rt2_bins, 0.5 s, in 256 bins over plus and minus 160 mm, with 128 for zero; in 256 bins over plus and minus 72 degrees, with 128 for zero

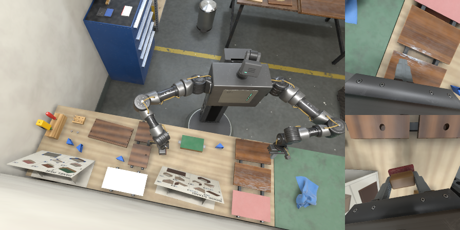R 421 -479 96, -1 0 -100, -100 -6 0, 56. L 466 280 142, 34 0 -94, 0 -100 0, 0. Base. Camera 768 -419 1518, -40 0 -92, -2 100 1

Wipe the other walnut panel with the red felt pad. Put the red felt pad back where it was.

0 134 105 78 128 128 119 146 128 128 128 128 128 128 254 128 128 128
